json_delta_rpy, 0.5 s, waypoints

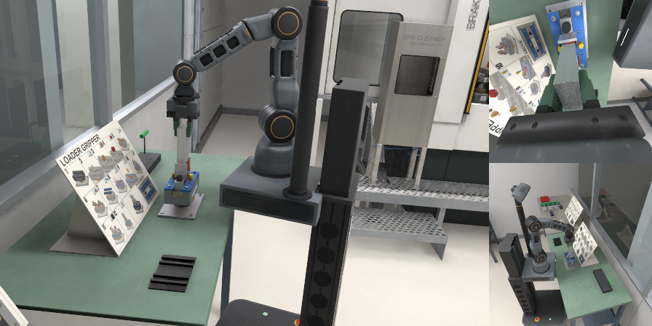R 328 153 1123, 0 -1 -100, -97 -25 0, 28. Base. Camera -263 1348 1516, 28 -89 -34, -94 -32 6

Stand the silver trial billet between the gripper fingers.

{"arm": {"position": {"x": -0.7, "y": 0.1, "z": -11.5}, "grip": 0.16}, "base": {"forward": 0.1, "left": 0.0, "turn_left": 0.0}}
